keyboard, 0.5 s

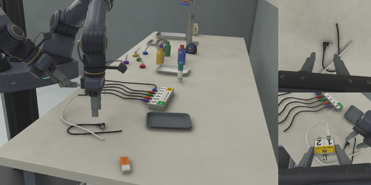R -254 358 985, 66 72 20, 56 -30 -77, 54. L -131 419 896, 0 100 0, -3 0 -100, 46. Camera 483, 1 37 93, 100 -2 0

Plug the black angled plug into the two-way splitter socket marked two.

R> a1 r1 x9
